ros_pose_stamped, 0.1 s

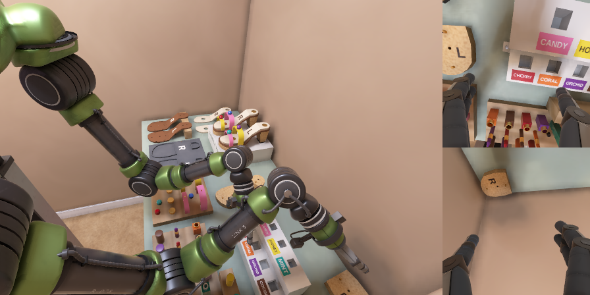R 699 -247 1043, 70 -5 -71, 2 100 -5, 124, tips 0 -71 145, 12 70 147, -12 70 147. L 516 -59 904, 0 0 -100, 7 -100 0, 126, tips 0 75 145, 12 -74 147, -12 -74 147. Base. Camera 315 -394 1539, 25 72 -64, 96 -29 5
right_pose: {position: {x: 0.6986, y: -0.2474, z: 1.0434}, orientation: {x: -0.002, y: 0.925, z: -0.027, w: 0.378}}
right_gripper: {position: 0.1240}
right_thumb: {thumb_x: 0.0000, thumb_y: -0.0714, thumb_z: 0.1455}
right_index: {index_x: 0.0115, index_y: 0.0697, index_z: 0.1466}
right_middle: {middle_x: -0.0115, middle_y: 0.0697, middle_z: 0.1466}
left_pose: {position: {x: 0.5161, y: -0.0591, z: 0.9037}, orientation: {x: -0.999, y: -0.036, z: 0.001, w: 0.000}}
left_gripper: {position: 0.1261}
left_thumb: {thumb_x: 0.0000, thumb_y: 0.0752, thumb_z: 0.1454}
left_index: {index_x: 0.0115, index_y: -0.0741, index_z: 0.1465}
left_middle: {middle_x: -0.0115, middle_y: -0.0741, middle_z: 0.1465}
base: {forward: 0.0000, left: 0.0000, turn_left: 0.000}

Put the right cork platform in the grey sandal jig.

right_pose: {position: {x: 0.6924, y: -0.2378, z: 1.0322}, orientation: {x: -0.108, y: 0.939, z: -0.060, w: 0.320}}
right_gripper: {position: 0.1237}
right_index: {index_x: 0.0115, index_y: 0.0697, index_z: 0.1467}
right_middle: {middle_x: -0.0115, middle_y: 0.0697, middle_z: 0.1467}
left_pose: {position: {x: 0.5161, y: -0.0592, z: 0.9036}, orientation: {x: -0.999, y: -0.036, z: 0.001, w: 0.001}}
base: {forward: 0.0000, left: 0.0002, turn_left: 0.000}
